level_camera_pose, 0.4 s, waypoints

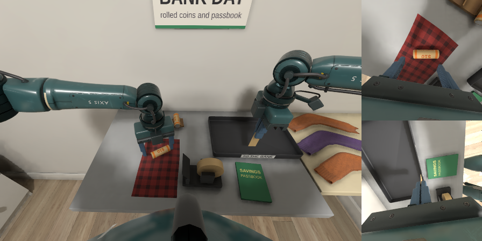R 239 351 312, 1 100 0, -4 0 -100, 1. L -78 431 313, 1 100 -1, 95 0 30, 83. Base. Camera 1268, 0 69 73, 100 0 0
R560588328501600500496500400001 L480608328501600499595500530083 B500500500

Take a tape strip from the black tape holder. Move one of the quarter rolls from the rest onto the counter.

R560588328500600500496500400000 L481609333501600499587500550095
